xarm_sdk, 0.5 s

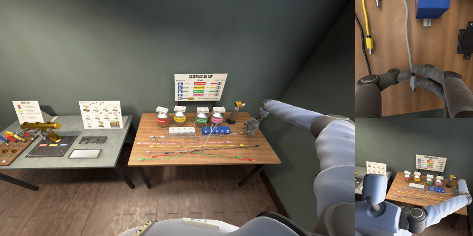R 821 -743 62, 10 3 -99, 98 -16 9, 5, tips 0 -17 158, 15 5 160, -15 16 160. Base. Camera 141 -17 970, 71 -5 -70, -8 -100 -1
arm.set_servo_cartesian([821.0, -743.1, 62.1, 174.7, -2.7, 80.8])
arm.set_gripper_position(27)
arm.move_thumb(0.0, -16.8, 157.8)
arm.move_index(15.2, 4.9, 159.9)
arm.move_middle(-15.2, 15.9, 160.4)
base.move(0.0, 0.0, 0.0)

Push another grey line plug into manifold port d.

arm.set_servo_cartesian([841.8, -711.3, 100.7, 164.8, -18.2, 72.3])
arm.set_gripper_position(0)
arm.move_thumb(0.0, -0.9, 148.8)
arm.move_index(15.2, -8.1, 151.9)
arm.move_middle(-15.2, -0.1, 152.4)
